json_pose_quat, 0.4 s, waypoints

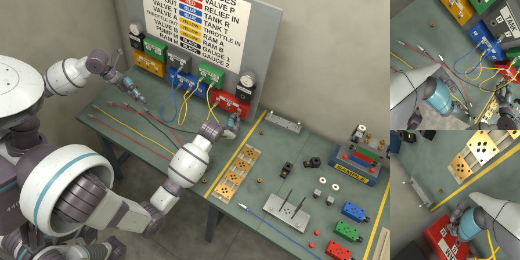R 831 -304 900, 97 23 -8, 0 -33 -94, 2, tips 22 48 152, 34 77 154, 9 63 152. L 590 60 1022, -7 -93 -35, -40 -30 87, 16, tips 22 -33 153, 23 -84 155, 9 -55 92. Base. Camera -68 -651 2067, 50 32 -80, 56 -83 2
{"right": {"position": [0.831, -0.304, 0.900], "rotation": [0.455, -0.642, 0.355, -0.504], "gripper": 0.002, "thumb": [0.022, 0.048, 0.152], "index": [0.034, 0.077, 0.154], "middle": [0.009, 0.063, 0.152]}, "left": {"position": [0.590, 0.060, 1.022], "rotation": [0.563, 0.800, -0.188, 0.089], "gripper": 0.016, "thumb": [0.022, -0.033, 0.153], "index": [0.023, -0.084, 0.155], "middle": [0.009, -0.055, 0.092]}, "base": [0.000, 0.000, 0.000]}

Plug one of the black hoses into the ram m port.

{"right": {"position": [0.832, -0.304, 0.900], "gripper": 0.000, "thumb": [0.024, 0.070, 0.143], "index": [0.032, 0.064, 0.151], "middle": [0.008, 0.054, 0.149]}, "left": {"middle": [0.009, -0.055, 0.093]}}
